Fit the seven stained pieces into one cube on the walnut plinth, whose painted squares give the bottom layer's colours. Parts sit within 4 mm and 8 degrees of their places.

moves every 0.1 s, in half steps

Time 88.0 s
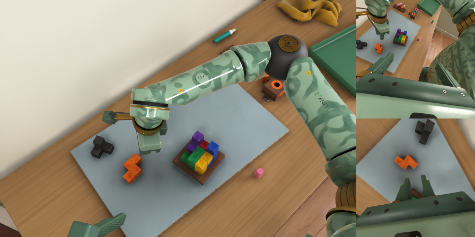C559 R471689338482598507483490598030e551626357 L486631268550567554579489440110e435645194

R431510515497534512500
R430512517497534514500
R430514517497534514500
R433516516497532514500
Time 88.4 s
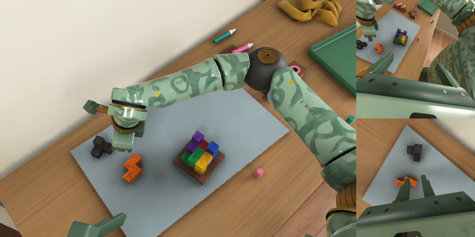C559 R458691341477597509505492600030e541631353 L486631268550567554579489440110e435645194

R433516516497532514500
R433520516497532514500
R438520514495532513500
R447520513495528511500
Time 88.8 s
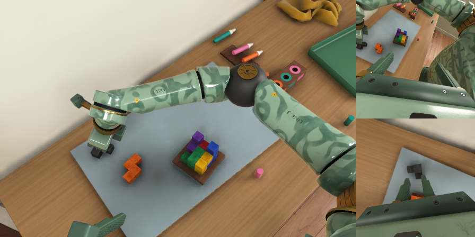C559 R443696345470595512532498595030e532636347 L486631268550567554579489440110e435645194

R466514510498518510500
R485506505500508506500
hold
hold
hold
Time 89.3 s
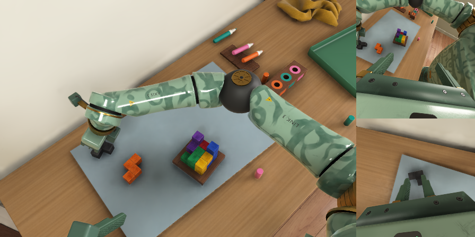C559 R439697346468594513538500593030e529638345 L486631268550567554579489440110e435645194

hold
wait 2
R501498498500500500535
hold
hold
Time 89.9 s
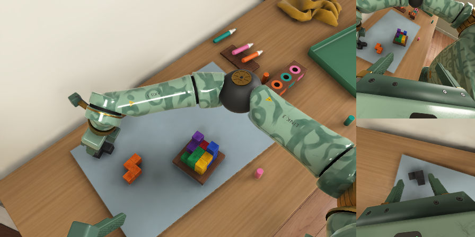C559 R439697346468594513538500593065e529638345 L486631268550567554579489440110e435645194

hold
R497510501
R490532504
R487548505
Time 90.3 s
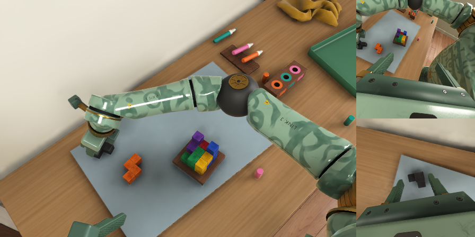C559 R438702346468594513537500593065e528640344 L486631268550567554579489440110e435645194

R490552504
R492544503
R496532500
R498520499
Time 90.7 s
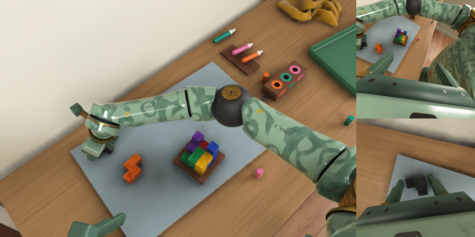C559 R436711347468594512537500593065e526646341 L486631268550567554579489440110e435645194

hold
hold
hold
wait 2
R500498500500500500482
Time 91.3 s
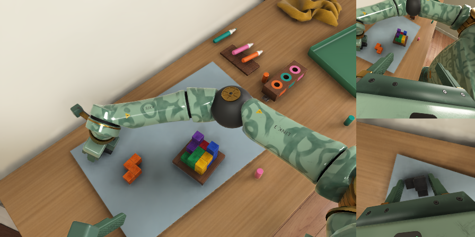C559 R436711347468594513537500593065e525646340 L486631268550567554579489440110e435645194

hold
hold
R500498500500500500497
R501492498
R501478498
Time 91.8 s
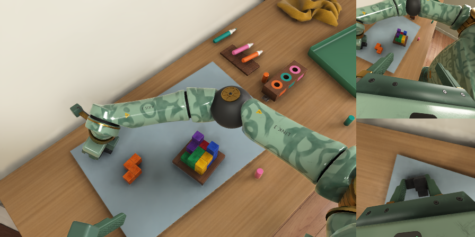C559 R436711347468594512537500593048e525646340 L486631268550567554579489440110e435645194

R509460504
R522444509
R524452510
R513476505
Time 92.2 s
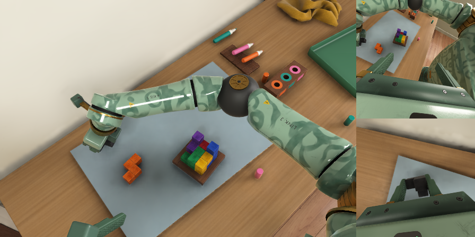C559 R439701348468594513538500593048e529641345 L486631268550567554579489440110e435645194

hold
hold
hold
hold
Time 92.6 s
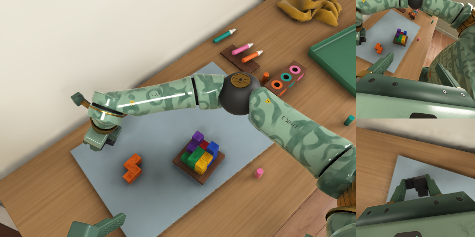C559 R439701348468594513537500593048e529640345 L486631268550567554579489440110e435645194

R522500509501484498500
R543502517500468496500
R556500523500462496500
R556500521500462496500
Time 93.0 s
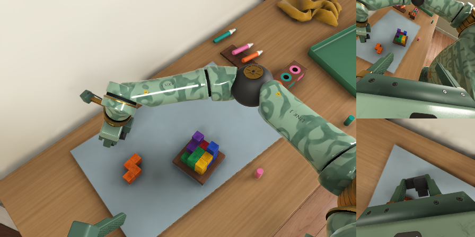C559 R448701352469595506516499599048e536640350 L486631268550567554579489440110e435645194

R556500521500462496500
R558500522500462496500
R559502524499462497500
R559502524498462499500
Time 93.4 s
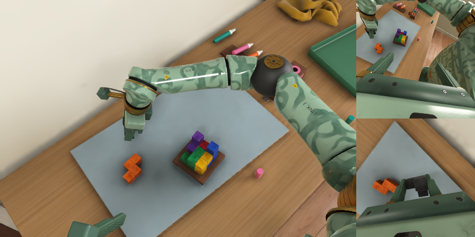C559 R459701356470595498492499600048e548639356 L486631268550567554579489440110e435645194

R558504522498462499500
R558504522498462499500
R558506522497462501500
R557508523497462501500
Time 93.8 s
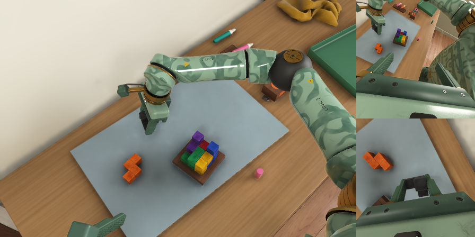C559 R473703362472595487461501592048e558639360 L486631268550567554579489440110e435645194

R557512523498462504500
R556516523498462504500
R549518518498464504500
R541518517498468504500
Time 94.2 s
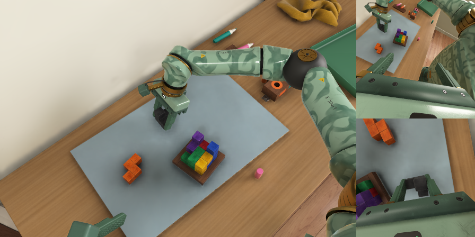C559 R483707367474594479438500578048e567640361 L486631268550567554579489440110e435645194

R524512510498480504500
R510504502
R501500498500500500500
hold
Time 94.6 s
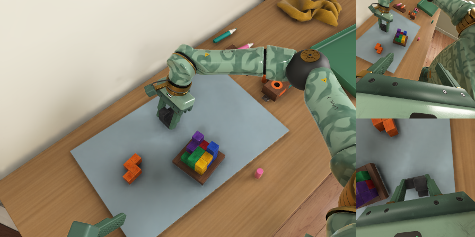C559 R485708367474594477434500575048e569641361 L486631268550567554579489440110e435645194

R500498500
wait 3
R500508500
R500516500
R500516500
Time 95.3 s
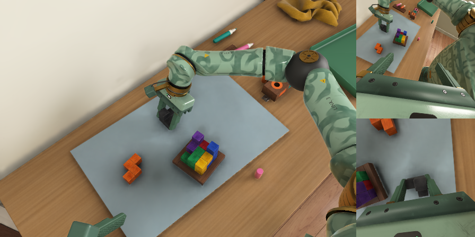C559 R485710368474594477434500575048e568642361 L486631268550567554579489440110e435645194

R500512500
hold
hold
hold
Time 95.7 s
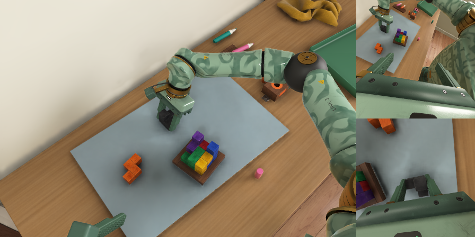C559 R485711368474594477434500575048e568643361 L486631268550567554579489440110e435645194

R503500499502500501517
hold
R500500500500500500500
hold
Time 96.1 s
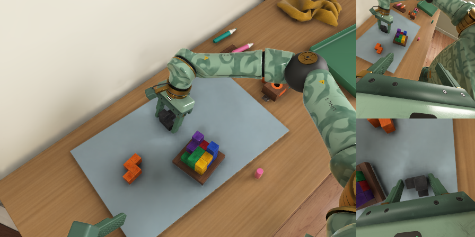C559 R485711368474594477434500575065e568643361 L486631268550567554579489440110e435645194

R502486501
R506464502
R507446505502500496500
R508438506505500493500
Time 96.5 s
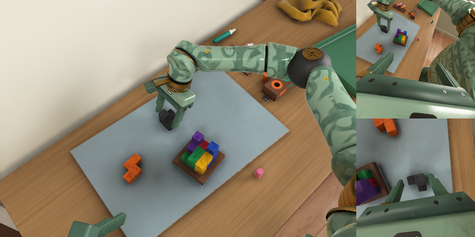C559 R486703369476594478434500575065e569640361 L486631268550567554579489440110e435645194

R507448503512500486500
R503472499518500477500
R495488496522500472500
R493494495525500471500
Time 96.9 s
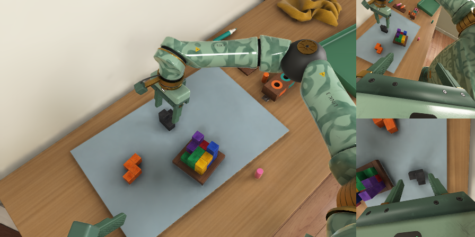C559 R487698369489599489434501575065e564633361 L486631268550567554579489440110e435645194

R492494493526500474500
R493496491524500473500
R493498491525500471500
R492498493525500471500
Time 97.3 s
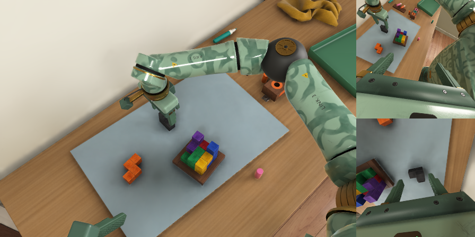C559 R485697367512599510434500575065e551629358 L486631268550567554579489440110e435645194

R492498493525500471500
R492498493524500473500
R495500491524498473500
R496500494524498473500
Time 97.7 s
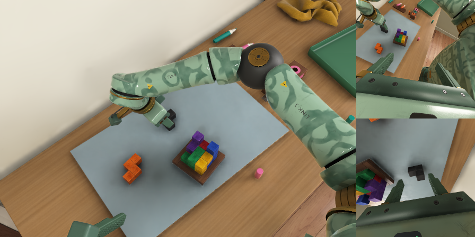C559 R483697366529592525434500575065e538626351 L486631268550567554579489440110e435645194

R495498496520500478500
hold
R501500498
hold
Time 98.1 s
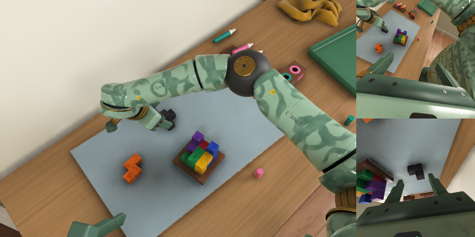C559 R483697365537587533434500575065e531625346 L486631268550567554579489440110e435645194

hold
hold
hold
hold
R507522505
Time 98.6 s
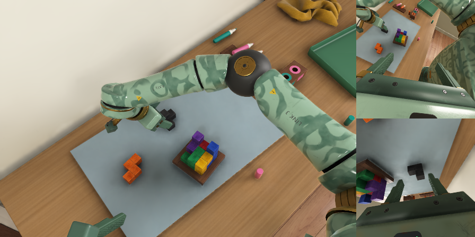C559 R483697365537587533434500575065e531625346 L486631268550567554579489440110e435645194

R511544511502500501500
R513554512
R511548509
R510538506
